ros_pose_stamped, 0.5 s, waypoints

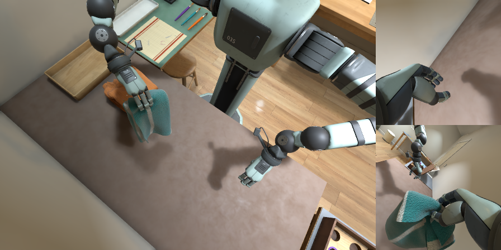R 496 -103 1103, 8 34 -94, 24 91 35, 8, tips 13 33 102, 18 54 106, 3 54 105, -11 51 103. L 425 294 934, 9 0 -100, -100 3 -9, 27, tips 13 -20 104, 18 -59 105, 4 -60 105, -11 -60 103. Base. Camera 651 145 1616, -32 -18 -93, -63 78 7
right_pose: {position: {x: 0.4963, y: -0.1032, z: 1.1035}, orientation: {x: 0.126, y: 0.976, z: 0.177, w: 0.018}}
right_gripper: {position: 0.0084}
right_thumb: {thumb_x: 0.0125, thumb_y: 0.0333, thumb_z: 0.1022}
right_index: {index_x: 0.0183, index_y: 0.0543, index_z: 0.1056}
right_middle: {middle_x: 0.0033, middle_y: 0.0543, middle_z: 0.1050}
right_ring: {ring_x: -0.0108, ring_y: 0.0513, ring_z: 0.1026}
left_pose: {position: {x: 0.4254, y: 0.2938, z: 0.9342}, orientation: {x: -0.696, y: 0.716, z: -0.032, w: 0.031}}
left_gripper: {position: 0.0275}
left_thumb: {thumb_x: 0.0125, thumb_y: -0.0195, thumb_z: 0.1042}
left_index: {index_x: 0.0177, index_y: -0.0594, index_z: 0.1052}
left_middle: {middle_x: 0.0036, middle_y: -0.0598, middle_z: 0.1053}
left_ring: {ring_x: -0.0108, ring_y: -0.0603, ring_z: 0.1025}
base: {forward: 0.0000, left: 0.0000, turn_left: 0.000}

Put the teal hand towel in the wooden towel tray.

right_pose: {position: {x: 0.5097, y: -0.2960, z: 1.1326}, orientation: {x: 0.373, y: 0.908, z: 0.177, w: 0.069}}
right_gripper: {position: 0.0000}
right_thumb: {thumb_x: 0.0159, thumb_y: 0.0550, thumb_z: 0.0923}
right_index: {index_x: 0.0167, index_y: 0.0383, index_z: 0.0999}
right_middle: {middle_x: 0.0037, middle_y: 0.0463, middle_z: 0.1015}
right_ring: {ring_x: -0.0105, ring_y: 0.0485, ring_z: 0.1017}
left_pose: {position: {x: 0.4253, y: 0.2933, z: 0.9346}, orientation: {x: -0.696, y: 0.716, z: -0.032, w: 0.031}}
left_gripper: {position: 0.0279}
left_thumb: {thumb_x: 0.0126, thumb_y: -0.0193, thumb_z: 0.1042}
left_index: {index_x: 0.0177, index_y: -0.0601, index_z: 0.1051}
left_middle: {middle_x: 0.0037, middle_y: -0.0599, middle_z: 0.1052}
left_ring: {ring_x: -0.0108, ring_y: -0.0604, ring_z: 0.1025}
